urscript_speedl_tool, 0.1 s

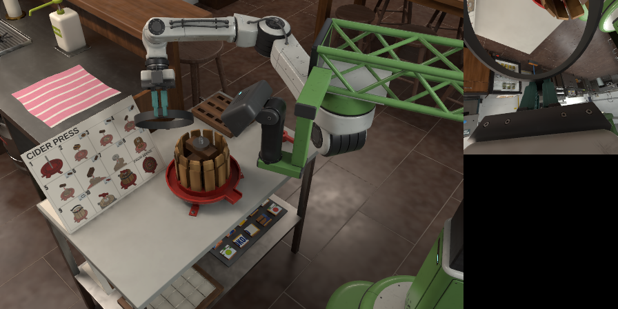R -209 790 1009, 7 72 -69, 100 0 10, 14. Base. Camera 1172, 0 69 72, 100 0 0

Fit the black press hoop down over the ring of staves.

speedl(in_tool([0.108, 0.133, -0.134, 0.59, 0.00, 0.63]), a=5)
rq_move(255)
set_base([0.000, 0.000, 0.00])
